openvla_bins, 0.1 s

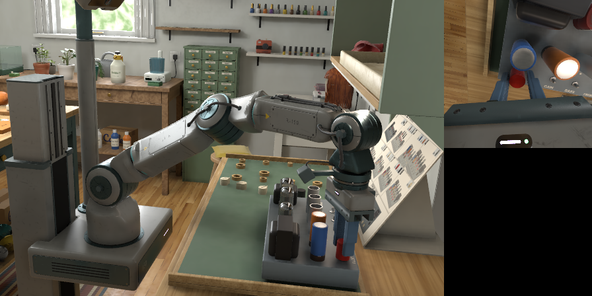R 233 184 884, -3 96 27, -18 -27 95, 31. Base. Camera 496, 4 -96 -28

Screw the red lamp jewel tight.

128 128 128 129 89 117 72 128 128 128
